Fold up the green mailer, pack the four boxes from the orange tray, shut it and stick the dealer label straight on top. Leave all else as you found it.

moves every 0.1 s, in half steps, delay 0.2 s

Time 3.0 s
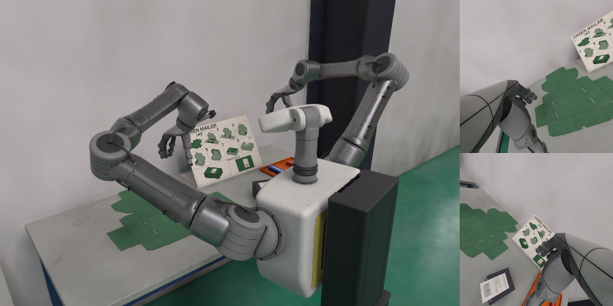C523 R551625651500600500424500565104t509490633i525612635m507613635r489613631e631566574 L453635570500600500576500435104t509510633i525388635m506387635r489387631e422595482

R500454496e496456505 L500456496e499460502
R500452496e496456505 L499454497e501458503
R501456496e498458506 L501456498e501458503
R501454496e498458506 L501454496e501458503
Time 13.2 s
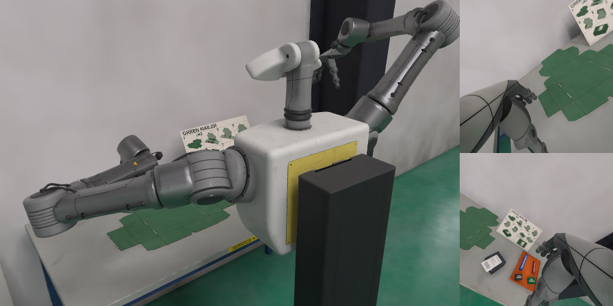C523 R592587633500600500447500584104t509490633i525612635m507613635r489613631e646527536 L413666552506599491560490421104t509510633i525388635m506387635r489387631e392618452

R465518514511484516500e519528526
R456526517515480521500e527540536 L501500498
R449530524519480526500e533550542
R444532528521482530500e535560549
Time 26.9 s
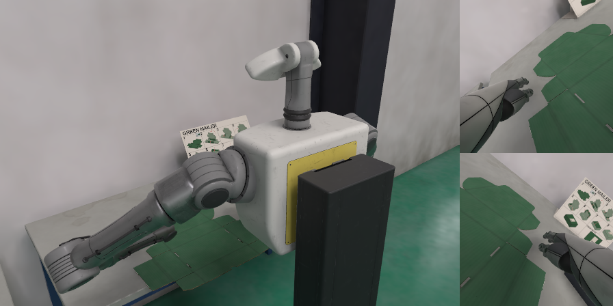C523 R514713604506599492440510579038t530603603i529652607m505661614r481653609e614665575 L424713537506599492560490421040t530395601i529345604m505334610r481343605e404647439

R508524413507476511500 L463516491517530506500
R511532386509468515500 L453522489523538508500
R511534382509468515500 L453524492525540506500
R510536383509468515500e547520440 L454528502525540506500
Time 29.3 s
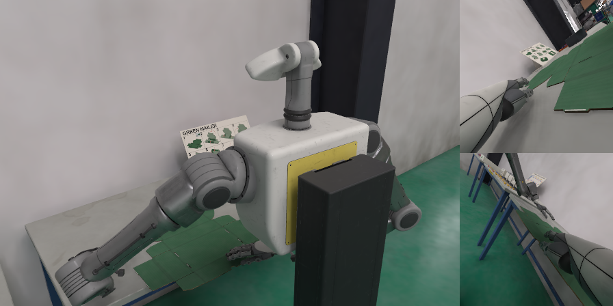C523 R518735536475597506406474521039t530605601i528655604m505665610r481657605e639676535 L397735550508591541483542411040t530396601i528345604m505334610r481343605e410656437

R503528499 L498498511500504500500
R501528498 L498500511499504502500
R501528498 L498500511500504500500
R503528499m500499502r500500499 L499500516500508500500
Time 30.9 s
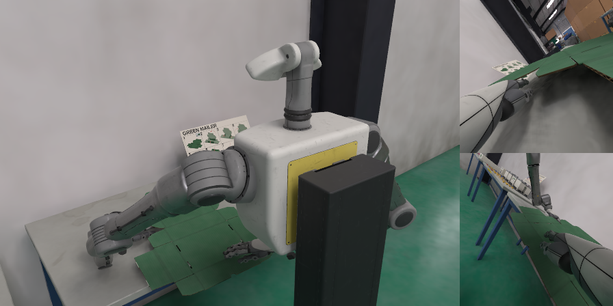C523 R514734541476597506406475521039t530605601i528655604m505665610r481656606e637677538 L409735579524591535448542426040t530395601i528345605m505334610r481343605e414654481

R456494562500500493500 Li500499498
R473518539499500494500
R485546519499500497500 Li500498498
R493560512499500497500
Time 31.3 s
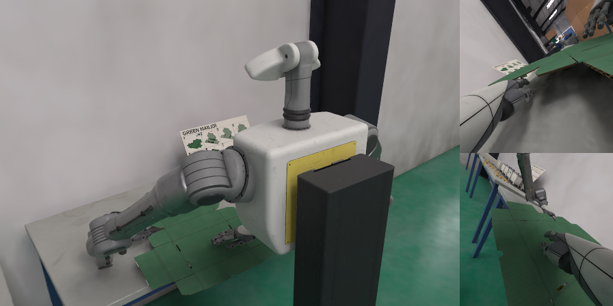C523 R504731556481598504404481522039t530605601i528655604m505666610r481656606e625674557 L409735579524591535448542425039t530395601i529346606m505334610r481343605e414654480

R497546505
Rr501498502
Rt499497503i500499501m499496505
Li500499499
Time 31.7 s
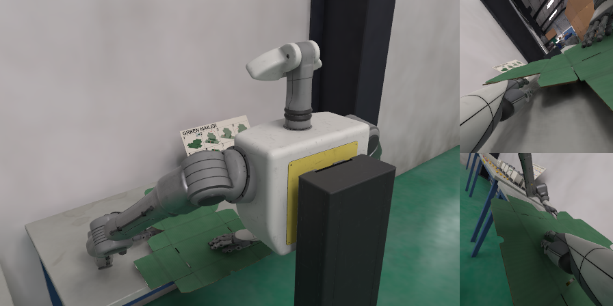C523 R502738558479598505405479521038t532609596i529655604m505670604r481660601e622677556 L409735578524591535449542425040t530395601i529345605m505334610r481343605e414654480

R502514501496500488500t499495506i500499502m499495506r500497504
R502504501494502480500t498494508m498494507e468480553
R502492501493502467500t498494509m498494508r500496505 L503496499
R503484502491500461500t498493509i501498502r500495506 L520486510504504498500
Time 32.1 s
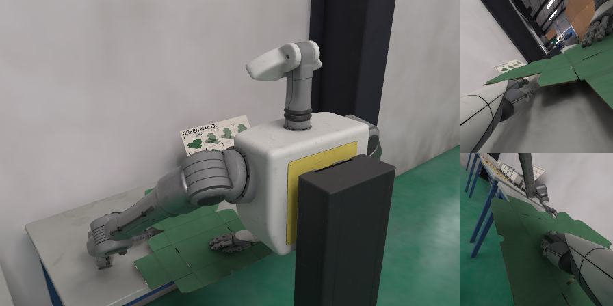C523 R502738558479598505405478521038t532609595i529656603m505670604r481660600e622677555 L409735579524591535449542425040t530395601i528345604m505334610r481343605e415654481

R504484500490500460500i501499501m498493508r500495507 L539472520508510495500
R503492499492500469500t498494506m498491511r500495507 L543448506504512498500i502499500
R504502498493500477500t499497503i500499501m499490511r501494507 L533428481497512505500
Rt500501499i499500500m499490511r501493508 L523416460492516509500
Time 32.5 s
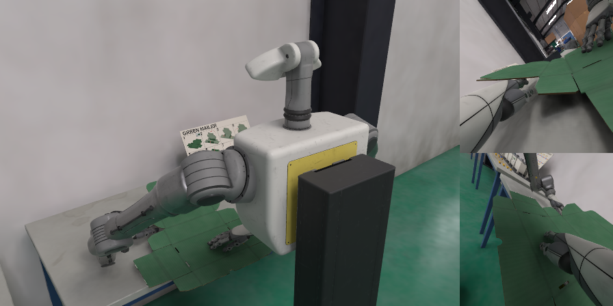C523 R503733558496600502403495522044t530602604i529655605m504670605r480658604e616672567 L414732581528589536447546429040t530396601i528345604m505334610r481343605e415654481

Rt501503497m500489512r501492508 L522418455490522508500i501498498
Rt500502498m500489512r502494506 L516444467492518505500i501499498
R506514499t501503497m500489512r502494506 Li501500499
Rm499490511r501497503 L504496498
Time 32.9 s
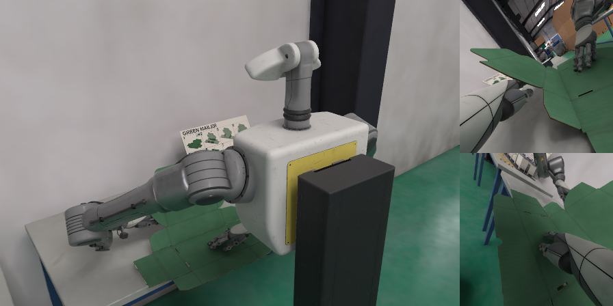C523 R502733558499600501402499522042t530603603i529654605m504667608r480655607e614670570 L419717574526592528436538433040t530395601i529344603m505334610r481343605e402640472

Rm499489512r501498502 Li500498497
Rr501498501 L502494497499502502500i500497497
Rr501499501 L512474481495510508500
Rr501500500 L522452462488520516500i500499498
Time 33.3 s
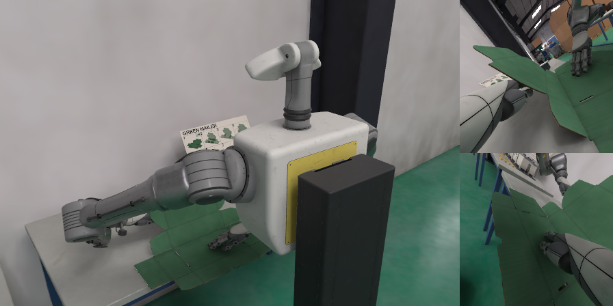C523 R502733558499600501402499521040t531605601i529655605m505667609r481654608e613670570 L419716573527593526435538434039t530396601i529347607m505334610r481343605e401637472

L531444444484522521500i500502501
R506512499496502491500 L537452434482520521500i500501500
R504518500498502496500r500500499 L538476432482516521500i500499498
R503526499500502504500 L537498438483512520500
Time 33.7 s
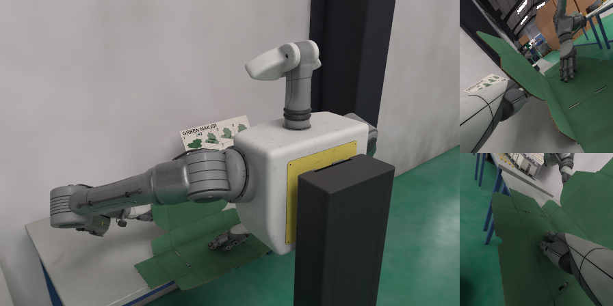C523 R503733558499600501402499521040t531605601i529654605m505667608r482655607e613670570 L423708564518597516424524440039t530396601i528347606m505334610r481343605e396625470

R503530499502502508500m498488512 L533530452484506518500i500499499
R504532498501502510500r499501499 L532554468485502519500
R503532499501500510500m498488512 L538562493487502518500
R506534499502500508500m498488512 L543552515488502519500
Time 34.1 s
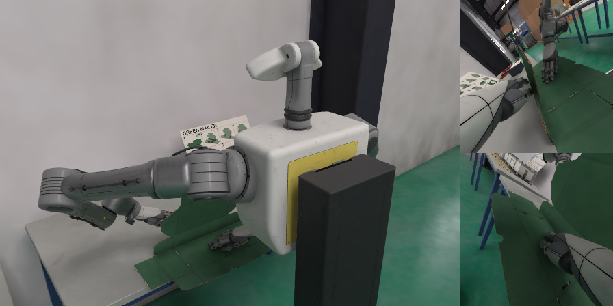C523 R502735558489599503403489521037t531607598i529655605m505666609r482655606e617673565 L430710552505600504418506443039t531395600i529345604m505334610r481343605e392613469

R506528499501502503500r500501500 L538542515489500517500
R507522497 L531534500490500515500t500499498
L518524495494500510500
Rt498493508m503489511 L514520497t501497497
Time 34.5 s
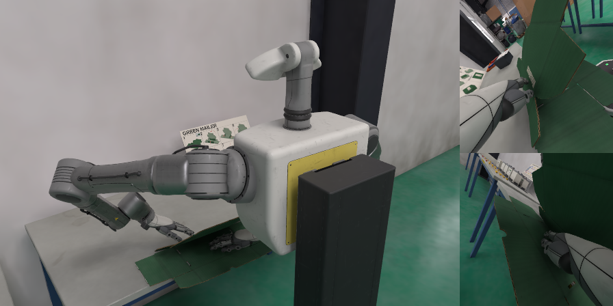C523 R501738558479598505405478521034t532610594i529655605m501665611r481657605e621676557 L436719553494600496418492443042t530398604i529345604m505334610r481343605e396612481

Rt498492510m504489511 Lt501498498
Rt497491512 Lt501495494
Rt497490512m505489510 Lt501496495
Rt497489514m506489510
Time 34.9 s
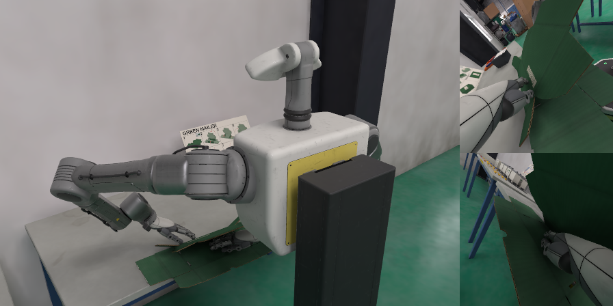C523 R501738558478597505405478522034t532610594i529655605m500665611r481657605e622677555 L436720552493600495418492444042t530398604i529345604m505334610r481343605e396612483

Rt496486516 Lt501495494
Rt496485516m507490510
Rt496486516m508491509
Rt496486516 Lt502495493
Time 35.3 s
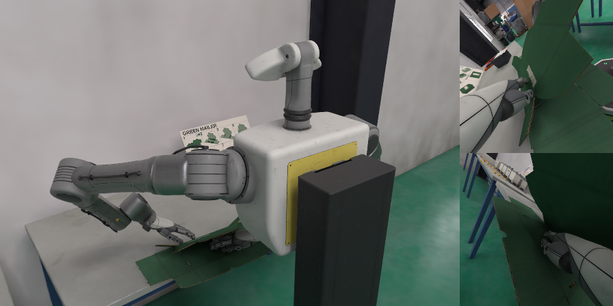C523 R501738558478597505405478522034t532609595i529655605m501664611r481657605e622677555 L436721552493600495418492444042t530397603i529345604m505334610r481343605e396613482

Rm509490510 Lt502494493
Rt496486516m510490510
Rt496484517m510491509 Lt502494492
Rt496484518 L512508503t501495494
Rm510492508 L498486503501500498500
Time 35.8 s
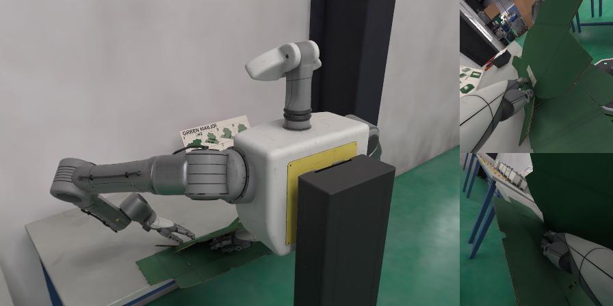C523 R501738558478597505405478522035t532609595i529655605m502664612r481657605e622677555 L436721552493600495418492444041t530397603i529345604m505334610r481343605e396613483

Rt495483519 L479460503508500488500t502494492
Rt496483518m509492507 L461440501513500482500t502494492
Rt496483518m508492508 L455432504517500480500
Rt495483518m505491509 L456442524518498478500t500499498
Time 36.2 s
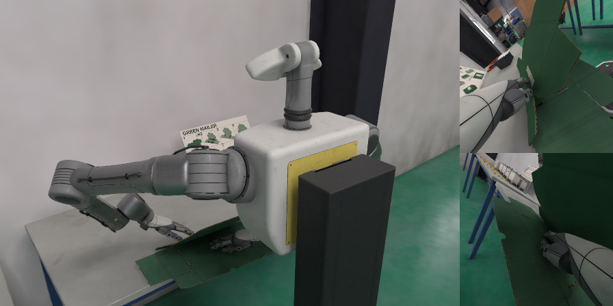C523 R501738558478597505405477522036t531607596i529655605m505665611r481657605e622677555 L435718553498600497418496443039t531395600i529345604m505334610r481343605e395613478

Rt495481520m504492508 L458460551518496476500t500502502
Rt495482519m503492508 L459494569518490476500t499504505
Rt496485516m503493507 L460526571519482477500t499504505
Rt495480518m502493507 L464550565518474478500
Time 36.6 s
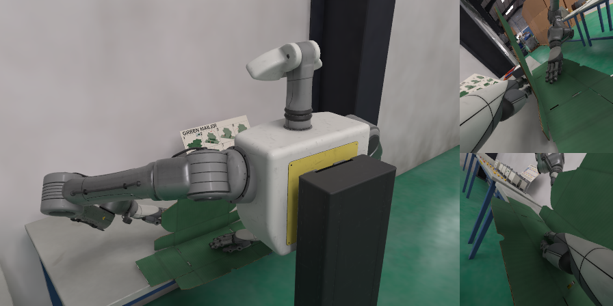C523 R502737558478597504405477522037t531607598i529655605m509665611r481657605e622677556 L427706558513599509419516443036t532392596i529345604m505334610r481343605e393617469

Rt495481518m501494506 L469558556519472481500
L480542535515480488500
Rt494477521m500495506
Rt494476521m500495505 L496500502
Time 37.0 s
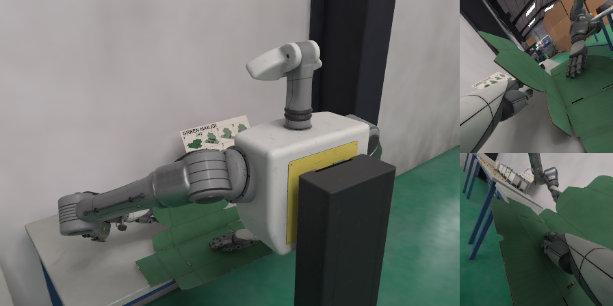C523 R501737558477597504405477522036t531608598i529655605m508664612r481657605e622676556 L420714572526594523432535435040t530395600i529345604m505334610r481343605e400635472

Rt494475522m499495505
hold
Rt494475522m499496504
Rm498496504 L497500501
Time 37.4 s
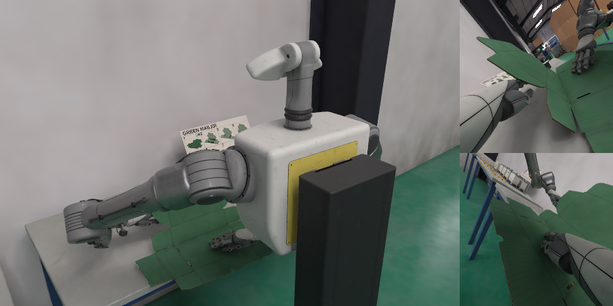C523 R501737558477597504405477522036t531607599i529655605m507664612r481657605e622676556 L419716574527592527436538434040t530396601i529345604m505334610r481343605e402639472

Rt494475522m498497504 L497502501
Rt494477521m498497504
Rt494478520
Rt495479519m497497503
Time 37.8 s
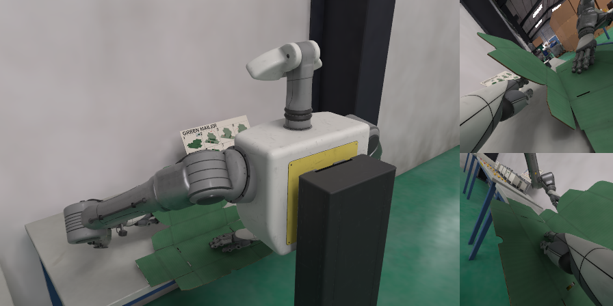C523 R501737558477597504405477522037t531606599i529655605m507665611r481657605e622676556 L419716574527592528436538434040t530396601i529345604m505334610r481343605e402639472

Rm497496504
Rt494478520m496496504 Lt500502502i500501502
Rt494477521m496497503 Lt495519518i499509510m500507506r500502502
Rt495478520m496497502 Lt488554534i498524522m501522517r502511510
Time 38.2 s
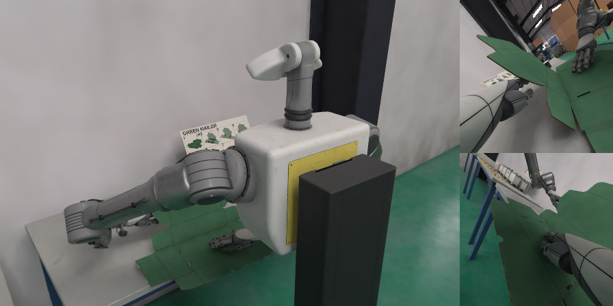C523 R501737558477597504405477522037t531607598i529655605m506665611r481657605e622676556 L419716574527592528436538434040t530396601i529345604m505334610r481343605e402639472

Lt482591533i497534526m501536522r505519516
Rm496497502 Lt484591516i497533520m501542518r507533521
Rt495479520m495496505 Lt490563502m501526510r505530516
Li499510504m500517503r503520509
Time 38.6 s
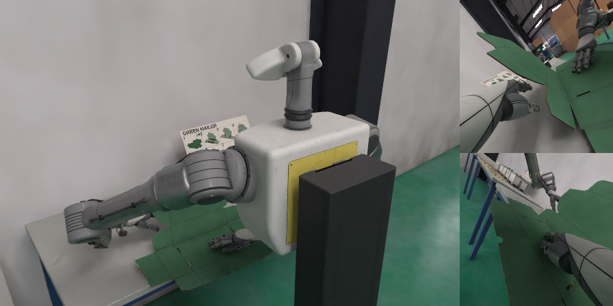C523 R501737558477597504405477522037t531607599i529655605m506665610r481657605e622676556 L419716574527592527436538434066t520442633i527366624m506355626r483354615e402639472

Lt498514497m500508501r501511503
Rt495480519m495497503
Lm500502500
R505520496500498486500 L481496485496498502500t500501500i500502501r500503500
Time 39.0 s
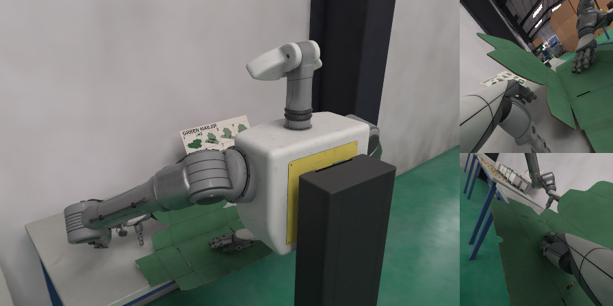C523 R501737558477597504405477522037t531606598i529655605m506665610r481657605e622676556 L419716574527592527436538434103t509505635i525387635m506385635r489383631e402639472

R508514495498496480500t495479520m495497503 L440492460490496508500t500499501m500502500
R510510495498494477500t495478520m495497504 L412488437487496513500t500497501i500503501m500503500r500503500
R513506491499492476500 L414490426486496515500t500497501m500501500r500502500
R514504492498490477500t495478520 L438494415483494515500t500487503i500508502m500504501r500502500
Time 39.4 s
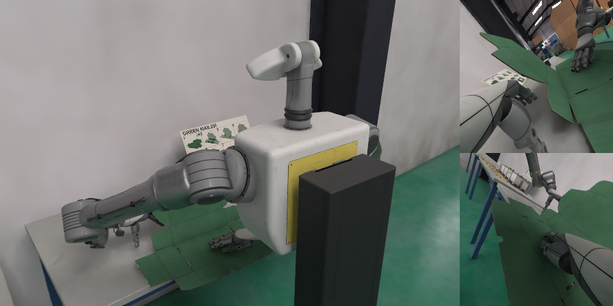C523 R502737558479598503404479520037t531607599i529655605m504665610r481657605e621675558 L414716570524594525436535432104t509509633i525389635m506388635r489388631e400636470

R516504494498490477500 L468498397480492516500t500499500i500500499m500502500
R516492494498492480500m500497503 L505500387480496516500t500496501i500501500
R515468491t496482516m504496505 L545500396483504515500t499490501i500504501m500503500
R519460488t497487511m506497504 L575498412485510512500t499503499i500499500m500499500
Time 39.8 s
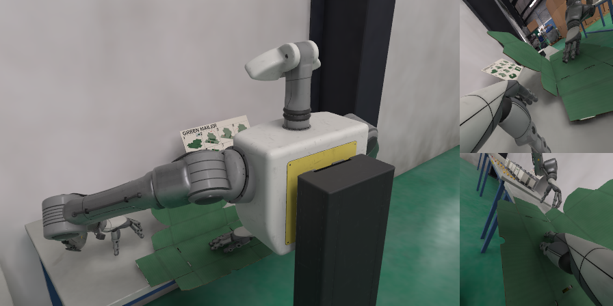C523 R503735557488599501402488515041t530603603i529655605m498667609r481657605e619670567 L400715553513598515436520426091t510501636i525395637m506392636r489391631e394626459

R528470482502500501500t498493505m505498502e521486504 L587498423487516509500t499506498i500498499m500499500
R548490469501502510500t501506495m503501498 L591498446491518506500
R574504450502504515500t503513489m502502497 L595498485495518504500
R596510438503504518500t503514488 L604496526496518502500
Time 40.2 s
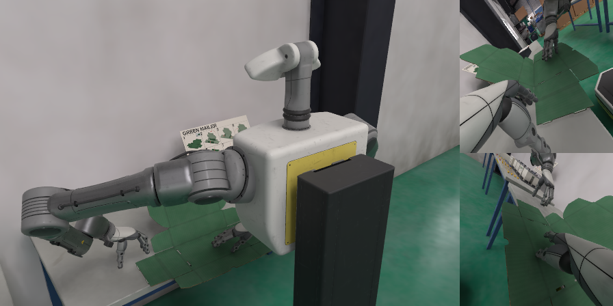C523 R507728555492600501401492514056t526587618i529655605m503663613r481657605e621667570 L411716533503600504431505428093t510502635i525394636m506392636r489391631e391614447

R612516429503504518500t502509491 L615496558496518502500
R612520429503504518500t502507492 L618496575496516502500
R603524431504504519500 L614498575497512501500
R587534434504502519500 L605500569500508500500
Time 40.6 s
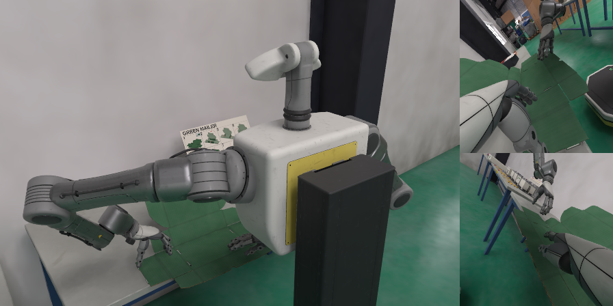C523 R523729544480598503403480516044t529600606i529655605m505665610r481657605e642667551 L431715536501600501422501437099t509507634i525392635m506391636r489391631e391612458

R569556437504502517500 L599504565500506500500
R547578449503502514500 L596506566
R519596470502500508500 L595510570501504498500
R500584488501500506500 L577508558
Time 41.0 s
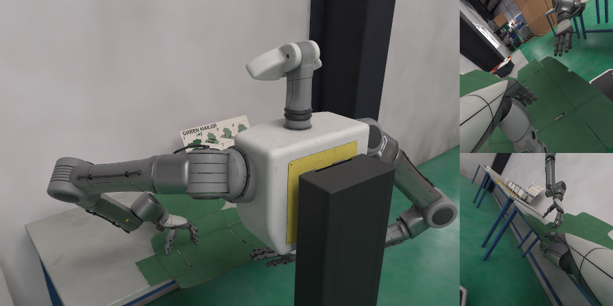C523 R540736531467594506407467517040t530604601i529655605m505665610r481657605e659664515 L453716550500600500418500442099t509507634i525392635m506391636r489391631e396611482

R496546500 L543506532
hold
hold
R500498496
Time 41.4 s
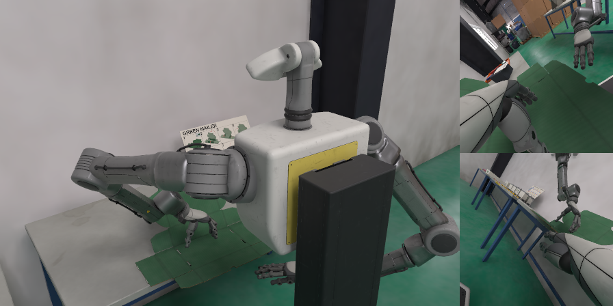C523 R542751528462592507409462517040t530604601i528655605m505665610r481657605e651670493 L468718562500600500417500444099t509507634i525392635m506391636r489391631e404613499

hold
hold
R498500499
hold
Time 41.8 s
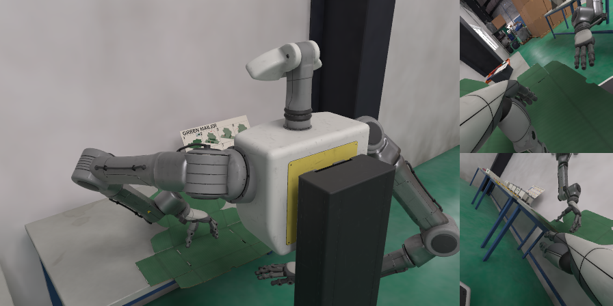C523 R542751528463593507409462517040t530604601i528655605m505665610r481657605e651670493 L468718562501600500417501444099t509507634i525392635m506391636r489391631e404613499

hold
hold
R527466505496512483500 L501510503496502507500
R552432512492524469500 L501522510492504512500
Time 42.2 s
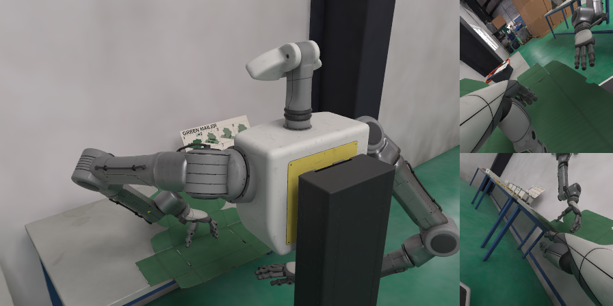C523 R542752528463593507409462517040t530604601i528655605m505665610r481657605e651671493 L468718562501600500417501444099t509507634i525392635m506391636r489391631e404613499

R555424518489530462500 L501528517490504515500
R535438520488526464500 L501528517490504515500
R510452518490516467500 L499516509
R494464517493504474500
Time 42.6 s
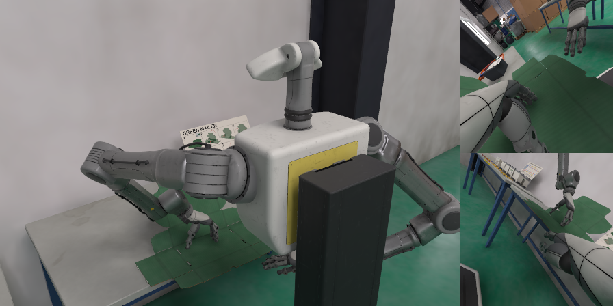C523 R551740530484599505407483534040t530604601i528655605m505665610r481657605e661662509 L468722564493600495417491446099t509507634i525392635m506391636r489391631e408611506

R489480517495498482500e478504579
R491490518496494491500 L498504496499500502500
R497496519499494497500
R500498519500494500500
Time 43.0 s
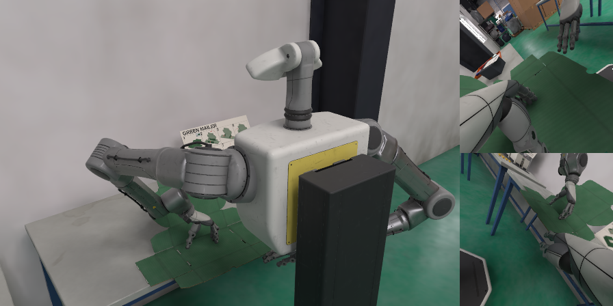C523 R551734534500600500407500538040t530604601i528655605m505665610r481657605e660661527 L468723565491599494416489446099t509507634i525392635m507391635r489391631e411610510

R501500517500494500500r500501499
R503500518500494500500m500500501r499501498
R503498518500494500500m500500501
R504498519500494500500m499501500r498501498
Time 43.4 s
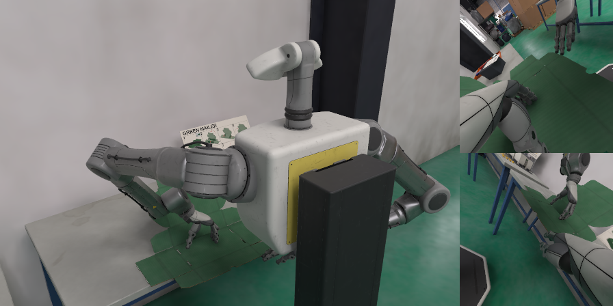C523 R551734538500600500406500533039t530604601i528655605m505665611r482657605e659659534 L468723565491599494416489446099t509507634i525392635m506391635r489391631e411610510

R508498517500496500500r498499501
R512502515501496503500m497500499
R518514495502498511500m497499500
R522528476506498520500r500498502
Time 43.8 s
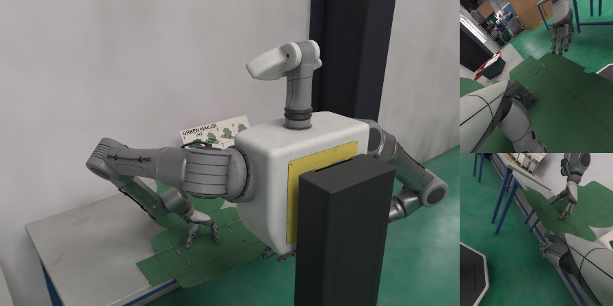C523 R553734542500600500404500529039t530604601i528655605m507664613r480658603e659656539 L468723565491599494416489446099t509507634i525392635m506391635r489391631e411610510

R510542466508492529500m499503496
R488552471507486533500m501503497
R456562479507480533500r501501500 Lm501500501
R439566487506480532500
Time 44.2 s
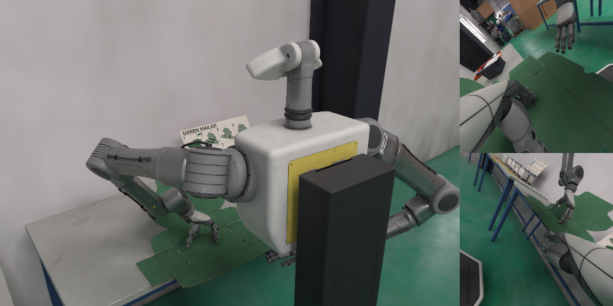C523 R554740538484599504404484524039t530604601i528655605m504664611r480656606e664656527 L468723565491599494416489446099t509507634i525392635m506391635r489391631e411610510

R454544494505488522500
R482516495r500500499
Rr500499500 Lm501501501
hold
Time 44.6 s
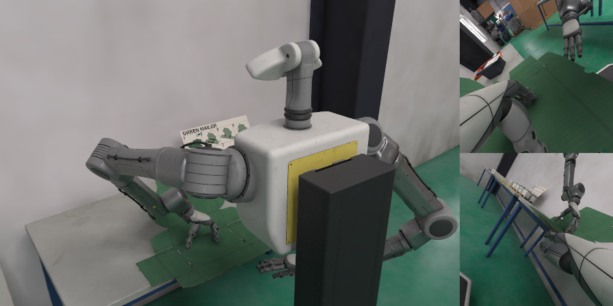C523 R545751536466594505407466513040t530604601i528655605m505666610r481657605e655668511 L468723565491599494416489446099t509507634i525392635m506391635r489391631e411610510

R504494498499502497500
R521466492496512483500 L499502494
R539436487493524470500
R539428491490530463500
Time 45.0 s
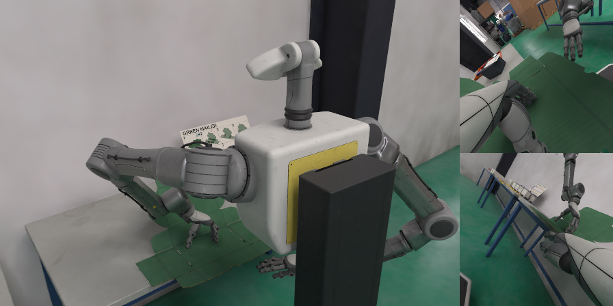C523 R545750536468595505407467514040t530604601i528655605m505666610r481656605e655668510 L468723565491599494416489446099t509507634i525392635m506391635r489391631e411610510

R524438499490528463500 L502502494
R504454512492518469500
R492468521493506477500
R489484524496496488500
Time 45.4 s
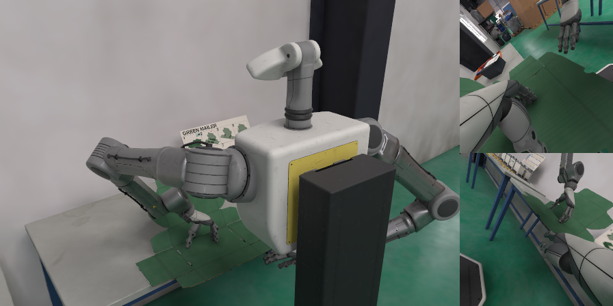C523 R553737535492600502406492534040t530604601i528655605m505666610r481656605e662659523 L468723565490599494416489446099t509507634i525392635m506391636r489391631e411610510

R494494520499494494500
R498498518500492500500r500500501 Lm501502500
R499498521500492500500r499500500
R502498523500494500500r499501499 Lm501501500
